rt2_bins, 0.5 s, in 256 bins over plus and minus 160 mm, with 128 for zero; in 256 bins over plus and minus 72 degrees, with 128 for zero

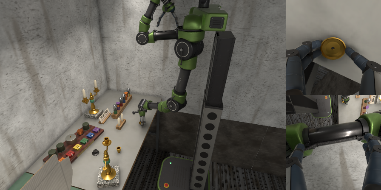R 270 -209 1615, 0 0 -100, 100 0 0, 126, tips 0 -75 146, 12 74 147, -12 74 147. L 424 -21 822, 0 0 -100, 46 -89 0, 51, tips 0 34 145, 12 -34 146, -12 -34 146. Base. Camera 48 1271 1854, 24 -84 -49, -96 -27 -1

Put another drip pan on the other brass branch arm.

0 128 128 128 128 128 128 0 128 128 128 128 128 128 128 128 128 120 201 157 128 128 136 181 128 128 128 128 128 128 128 128 128 128 128 128
